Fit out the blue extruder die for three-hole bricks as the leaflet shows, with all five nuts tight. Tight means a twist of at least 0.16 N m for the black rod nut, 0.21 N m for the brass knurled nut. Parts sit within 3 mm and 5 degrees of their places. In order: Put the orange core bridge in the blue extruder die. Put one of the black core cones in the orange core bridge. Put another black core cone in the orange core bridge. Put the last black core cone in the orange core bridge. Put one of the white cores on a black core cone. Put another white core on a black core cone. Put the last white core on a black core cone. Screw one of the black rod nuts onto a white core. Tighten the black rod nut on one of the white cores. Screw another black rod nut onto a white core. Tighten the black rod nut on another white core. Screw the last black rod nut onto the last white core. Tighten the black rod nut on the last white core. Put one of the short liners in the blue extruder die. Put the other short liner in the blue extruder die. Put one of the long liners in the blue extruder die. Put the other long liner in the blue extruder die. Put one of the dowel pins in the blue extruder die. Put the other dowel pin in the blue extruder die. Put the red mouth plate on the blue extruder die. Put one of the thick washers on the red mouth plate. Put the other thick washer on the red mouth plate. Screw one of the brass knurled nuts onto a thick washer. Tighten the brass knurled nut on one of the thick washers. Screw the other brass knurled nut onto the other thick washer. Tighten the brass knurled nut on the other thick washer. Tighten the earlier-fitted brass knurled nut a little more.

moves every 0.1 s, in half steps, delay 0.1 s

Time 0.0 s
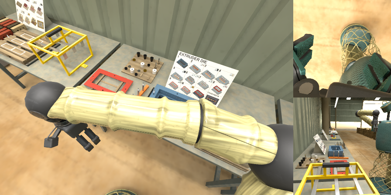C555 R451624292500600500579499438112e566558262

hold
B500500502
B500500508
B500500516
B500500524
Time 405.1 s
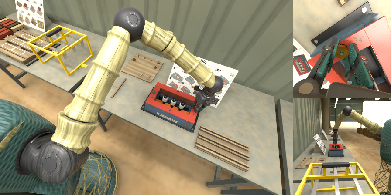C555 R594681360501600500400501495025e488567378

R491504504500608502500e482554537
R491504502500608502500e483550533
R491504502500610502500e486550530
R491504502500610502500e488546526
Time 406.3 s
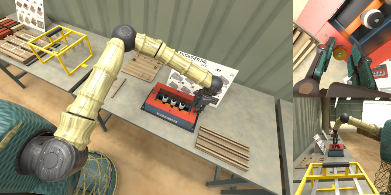C555 R593682360500600500492500600038e483583388

R498496500500398500500
R498498498500394500500e511460478
R500498500500394500500
R498498500500392500500e514458474
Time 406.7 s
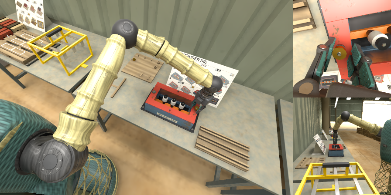C555 R593682360500600500426500567038e485575383

R498496500500392500500
R498498500500394500500e515454466
R500498500500394500500e518454463
R500498500500394500500e520454461
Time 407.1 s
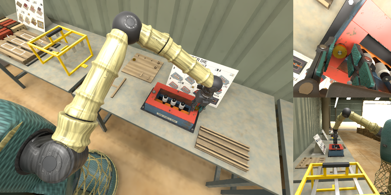C555 R593682360500600500400500494038e489565376

R498498500500394500500
R498498498500394500500e524452452
R498496500502394500500
R500498500500394500500e528454445
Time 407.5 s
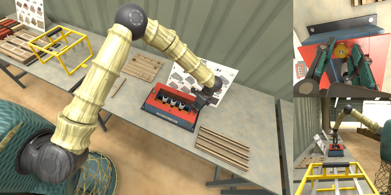C555 R593682360500600499435500424038e494554365

R500498500500394500500
R500498500500394500500e531460441
R498496500500394500500
R498498500500394500500
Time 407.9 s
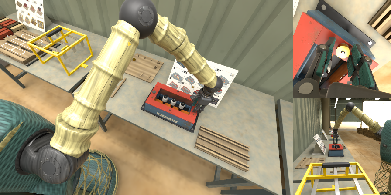C555 R593682360500600500508500400038e501545352

R498498500500394500500
R500498500500394500500e537472430
R500498500500394500500
R498498500500394500500
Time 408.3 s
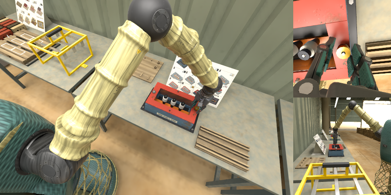C555 R593682360500600500577500436038e510539337

R498498500502396500500e540484427
R500496498500396500500
R500498500500394500500
R498498502500394500500
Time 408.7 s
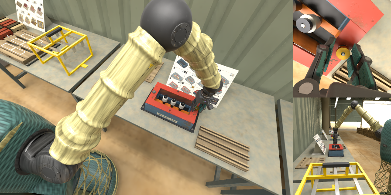C555 R593681360500600500599500510038e518537321

R500498498500396500500
R500498498500394500500
R498498500500394500500
R498500500500396500500e537516430
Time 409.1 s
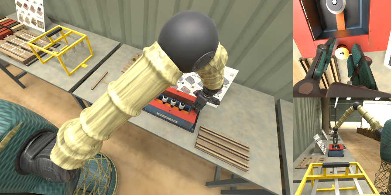C555 R593681360500600500562500578038e528539304

R498500500500396500500
R500498500500402500500
R500498500500438500500
hold
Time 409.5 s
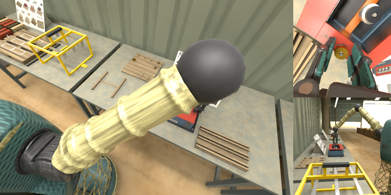C555 R593682360500600500500500600038e534542293

hold
R496496501500500500462
hold
hold
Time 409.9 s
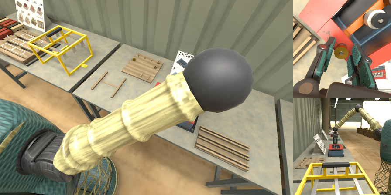C555 R593682360500600500490500599033e535543291

hold
hold
hold
R496498499500544500500
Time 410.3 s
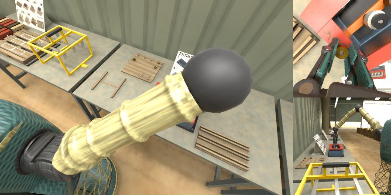C555 R593682360500600500490500600025e535543291

R496500501500588500500
R496500501500606500500
R496500501500606498500
R496500501498606500500e454484584
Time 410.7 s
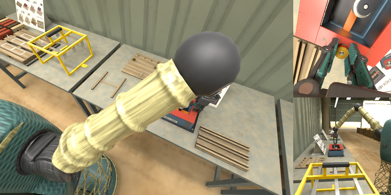C555 R593682360500600501549499587025e528538304

R496500501498606500500
R496500501500608500500
R494500501500606500500
R494500501500606502500
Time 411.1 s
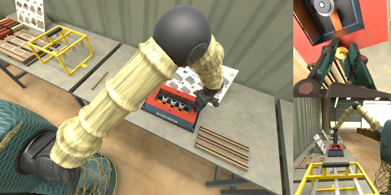C555 R593681360501600501596499527025e519537320

R494500501498606502500e456508585
R494500501498606502500
R493500503498606502500
R493500503500608500500e456524583
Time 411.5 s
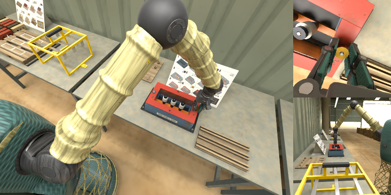C555 R593681360501600501588500452025e510539336

R493500503500606500500
R491502502500606502500
R491502502500606502500
R491502502500606502500e459542577
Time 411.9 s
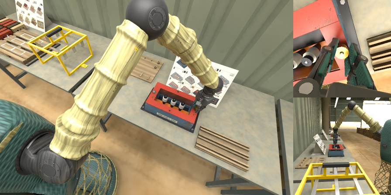C555 R594681360501600501527500404025e502545351

R491502502500606502500e459548577
R491502502498606502500
R491502502498606502500
R491502502500608502500
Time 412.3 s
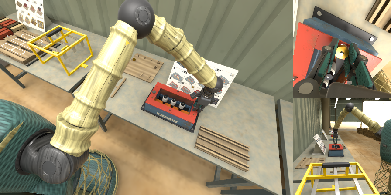C555 R594681360501600500452501412025e494554366

R491502502500606502500e472554555
R491502502500606502500e472556553
R491502502500606502500e476554548
R491504502500606502500e479552543
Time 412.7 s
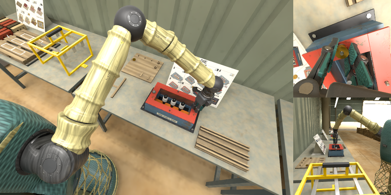C555 R594681360501600500404501473025e488565376

R491504502500606502500e482552539
R491504502500606502500e482550535
R491504502500606502500e483548531
R491504502500606502500e486548528
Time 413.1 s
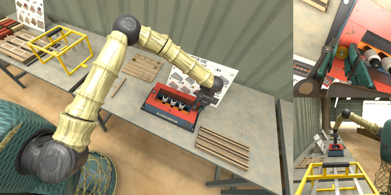C555 R594681360501600500413500548025e485575383

R491504502500606502500e486546526
R491504502500606502500e489546524
R491504502500598502513e490538520
R491504502500562502500e494522511
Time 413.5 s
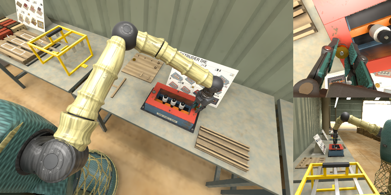C555 R594681360501600500463500593025e483582387

R493502503500526502500e499510504
hold
R500500500500492500500
R498500500500456500500e504484493
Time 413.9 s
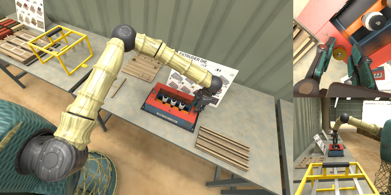C555 R593682360500600500490500599038e482585389

R498498500500416500500e507470485
R498496498502396500500e510462480
R498498498502394500500
R500498500500394500500e511456476
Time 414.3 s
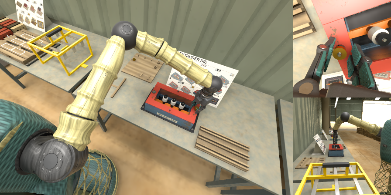C555 R593682360500600500435499576038e484577384

R500498502500394500500
R498498500500394500500e514458472
R498498498500394500500
R498498500500394500500e518454465
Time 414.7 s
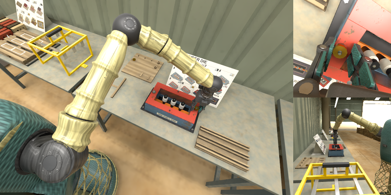C555 R593682360500600500400500507038e488568378

R500496500500394500500
R498498500500394500500e521452457
R498498500502394500500
R500498500502394500500e525454450
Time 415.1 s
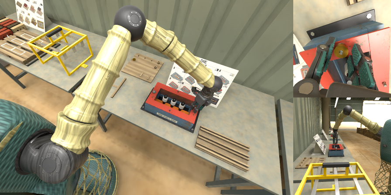C555 R593682360500600499425500434038e493557368

R500496500500394500500
R500498500500394498500
R498498500500394498500
R498498498500396500500e534462438
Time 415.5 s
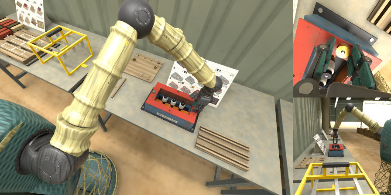C555 R593682360501600500494500400038e499547356

R500496500500394500500
R500498502500394500500
R498498500500396500500
R500498500500394500500e537478430
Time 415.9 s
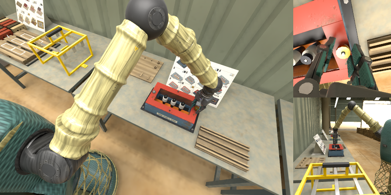C555 R593682360500600500567500426038e508540340

R500496500500394500500
R498498500500394500500
R498498498500394500500
R498498498500396500500e537494430
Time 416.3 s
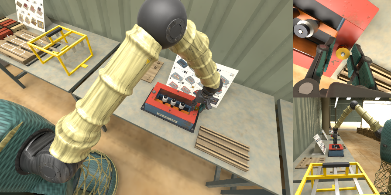C555 R593682360500600500600500496038e517537325

R500498502500396500500
R500498502500396500500
R500498500500396500500
R498498498500394500500
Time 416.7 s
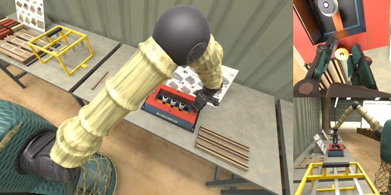C555 R593682360500600500573500568038e525538309

R498500498500394500500e540516429
R498500500500396500500
R498498502500402500500
R500498500500438500500
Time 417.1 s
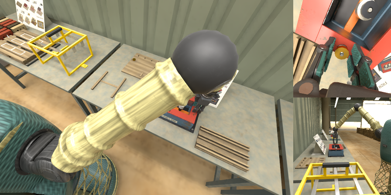C555 R593682360500600500503500600038e534542294

hold
hold
R496498501500502500462
R494496499
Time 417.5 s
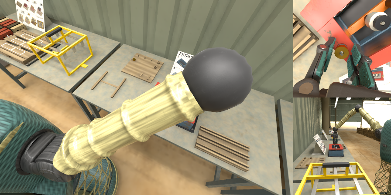C555 R593682360500600500485500599038e535543292

hold
hold
R498496502500500500500
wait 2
R496498501500546500500
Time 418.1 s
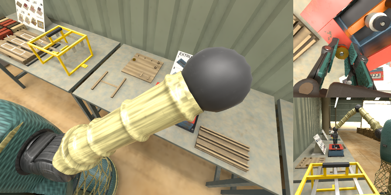C555 R593682360500600500485500599025e535543292

R496498501500590500500
R496498501500608500500
R496498501500610500500
R496498501498608500500e453486586
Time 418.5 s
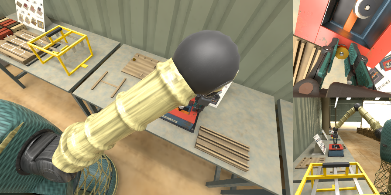C555 R593682360499600501537499593025e529539301

R496498501498610500500
R496498501498608500500
R494498501498608500500
R494498501498610500500
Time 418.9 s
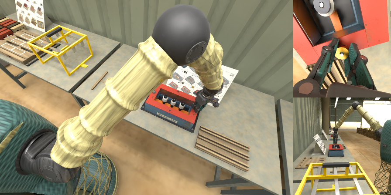C555 R593682360500600501596499527025e518537322

R494498501500610502500e453510586
R494498501500610502500
R494498501498610502500
R494498501498608502500
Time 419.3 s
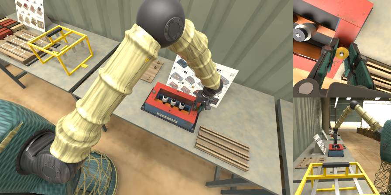C555 R594682360501600501586500449025e509540339

R491500502500608502500
R491500502500608500500
R491500502500610502500e456540581
R491500502500610502500
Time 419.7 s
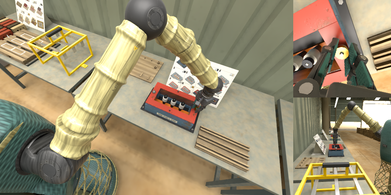C555 R594682360501600501531500405025e502544350

R491500502500610502500
R491500502500608502500
R491500502500608502500e466556564
R491500502500610502500e466558562
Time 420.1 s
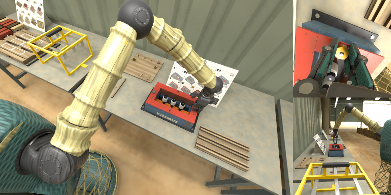C555 R594682360501600500444501417025e493557368

R491500504498608502500e472556555
R491500502500610502500e476554548
R491500502500610502500e476554544
R491500502500608502500e480552539
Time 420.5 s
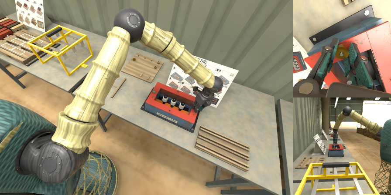C555 R594682360501600500403501475025e489565376

R491500504500608502500e482550535
R491500502500608502500e483548531
R491502502500608502500e486546528
R491502502500610502500e486544526
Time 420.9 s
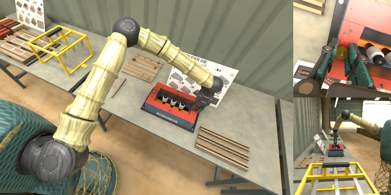C555 R594682360501600500421500561025e484578385

R491502504500602502500e489542522
R491502504500564502500e493526513
Re499510504
R491502502502504502500
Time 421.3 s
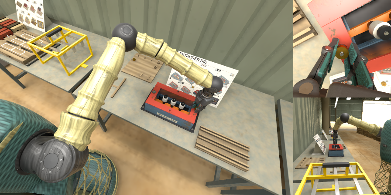C555 R594682360501600500468500595025e483584388

hold
R491502502502500502515
hold
hold
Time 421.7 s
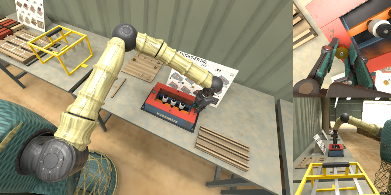C555 R593682360500600500468500595038e483583388

hold
R500496498500500500500
R500484500
R498466502
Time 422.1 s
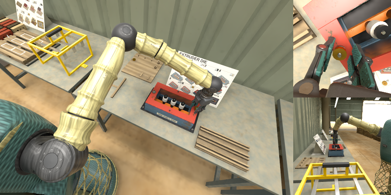C555 R593682360500600500468500595040e482583388

R490444510500494500500e478476499
R479432522500484498500e463470500
R461448547498468498500
R444472570498454500500
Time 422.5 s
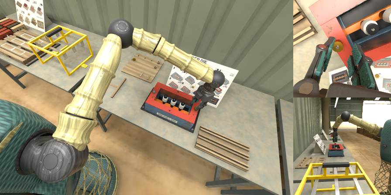C555 R590670363501600501461500592040e475576388

R436492582500446500500
R434502588500442500500e432488512
R432508588500440502500e432496514
R430508589500440502503e436494511
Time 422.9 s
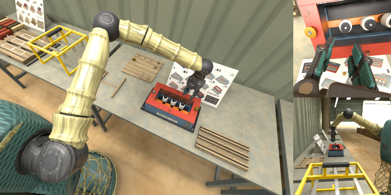C555 R577669381501600500427501568040e460573390

R430506587500442500500e440490506
R433506586500442500500e440490504
R432506588500442500500e444494503
R432506588502442500500e449494501
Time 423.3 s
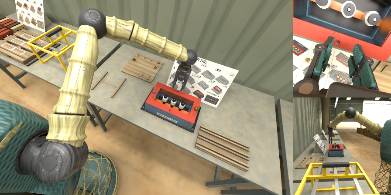C555 R562671400501600500405501530043e447572391

R432508588502442502500e453496500
R432508588500442500500e455498501
R432512588500442500500e459502502
R431514586500442500500e475486495
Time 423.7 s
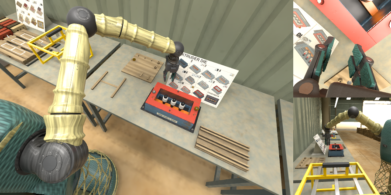C555 R547673420501600500401501487043e437572392

R433518586500442502500e495464483
R433516586502442500503e507460479
R433520586502442500500e505476487
R432520588502442500500e510482490
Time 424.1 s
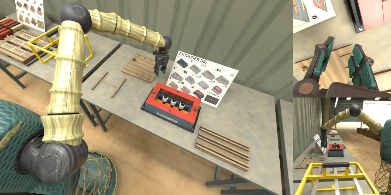C555 R533677438501600500416501446045e436566389

R432520588500444500500e511494498
R435522586500442500500e501510506
R435524584502442502500e495524513
R432522588502442502500e495528513
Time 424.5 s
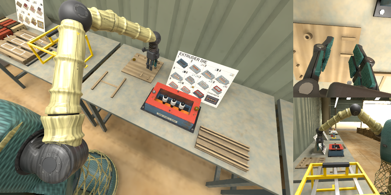C555 R519682457501600500446500416046e436568390

R433522586502444500500
R433524584502444500500
R435522584500444500500
R435524586500442500500
